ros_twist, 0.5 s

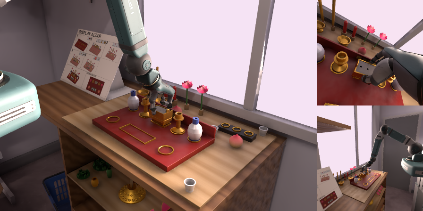R 583 -138 84, 7 17 -98, 86 -52 -2, 25, tips 15 21 124, 15 77 125, 6 45 63. Base. Camera -196 -553 509, 80 43 -42, 48 -88 1

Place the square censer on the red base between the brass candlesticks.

twist: {linear: {x: 0.000, y: -0.001, z: -0.006}, angular: {x: 0.00, y: 0.00, z: 0.00}}
gripper: {position: 0.011}
thumb: {thumb_x: 0.000, thumb_y: 0.000, thumb_z: 0.000}
index: {index_x: 0.000, index_y: 0.000, index_z: 0.000}
middle: {middle_x: 0.000, middle_y: 0.000, middle_z: 0.000}
cmd_vel: {linear: {x: 0.000, y: 0.000}, angular: {z: 0.000}}
